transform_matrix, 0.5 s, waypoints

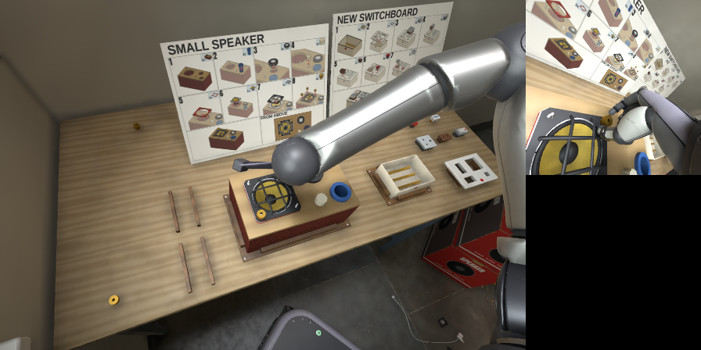R 440 -257 142, -1 1 -100, 33 -94 -1, 14, tips 13 21 105, 12 61 106, 5 36 63, -8 34 56. Base. Camera 338 49 630, 23 -47 -85, -82 -56 9
matrix: 0.945 0.327 -0.005 0.440 0.327 -0.945 0.007 -0.257 -0.003 -0.008 -1.000 0.142; gripper: 0.014; thumb: 0.013 0.021 0.105; index: 0.012 0.061 0.106; middle: 0.005 0.036 0.063; ring: -0.008 0.034 0.056
base: 0.000 0.000 0.000

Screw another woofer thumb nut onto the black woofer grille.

matrix: 0.070 0.998 -0.006 0.439 0.998 -0.070 -0.002 -0.257 -0.002 -0.006 -1.000 0.143; gripper: 0.015; index: 0.011 0.061 0.106; ring: -0.008 0.033 0.056
